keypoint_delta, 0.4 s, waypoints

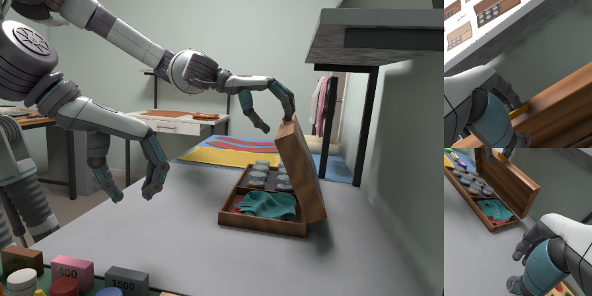R -144 191 502, 17 98 5, 95 -17 25, 30, tips 22 33 153, 30 83 154, 5 83 154. L 149 98 821, 55 82 -14, -80 57 19, 45, tips 21 -26 153, 30 -91 155, 6 -91 154. Camera 1096, 1 22 98, 100 -6 0

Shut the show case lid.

R500500500496501499504499501t499499501i500501500m500500500 L484506503501499500495505502t500500500i500501500m500500500
